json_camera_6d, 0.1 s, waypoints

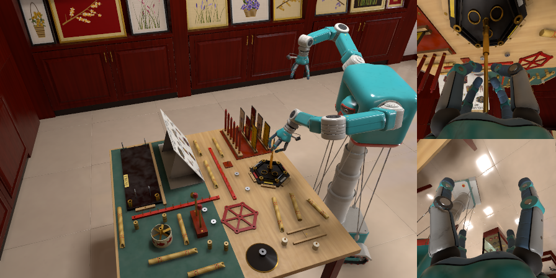R 597 -426 1961, 2 80 59, 86 -31 40, 126, tips 0 -73 123, 72 0 123, 0 72 123, -72 0 123. L 348 51 1602, -48 75 46, 72 64 -29, 25, tips 0 19 123, 19 0 123, 0 -19 123, -20 0 123. Base. Camera 1178, -2 -80 -59
{"right": {"position": [0.597, -0.426, 1.961], "rotation": [-0.508, -0.504, 0.698, 0.861, -0.313, 0.401], "gripper": 0.126, "thumb": [0.000, -0.073, 0.123], "index": [0.072, 0.000, 0.123], "middle": [0.000, 0.072, 0.123], "ring": [-0.072, 0.000, 0.123]}, "left": {"position": [0.348, 0.051, 1.602], "rotation": [0.504, -0.190, 0.842, 0.716, 0.637, -0.285], "gripper": 0.025, "thumb": [0.000, 0.019, 0.123], "index": [0.019, 0.000, 0.123], "middle": [0.000, -0.019, 0.123], "ring": [-0.020, 0.000, 0.123]}, "base": [0.000, 0.000, 0.000]}

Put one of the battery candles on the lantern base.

{"right": {"position": [0.597, -0.425, 1.960], "rotation": [-0.498, -0.504, 0.706, 0.867, -0.305, 0.394], "gripper": 0.126, "thumb": [0.000, -0.073, 0.123], "index": [0.072, 0.000, 0.123], "middle": [0.000, 0.072, 0.123], "ring": [-0.072, 0.000, 0.123]}, "left": {"position": [0.345, 0.009, 1.571], "rotation": [0.545, -0.275, 0.792, 0.768, 0.543, -0.340], "gripper": 0.025, "thumb": [0.000, 0.020, 0.123], "index": [0.019, 0.000, 0.123], "middle": [0.000, -0.019, 0.123], "ring": [-0.020, 0.000, 0.123]}, "base": [-0.001, 0.000, 0.000]}
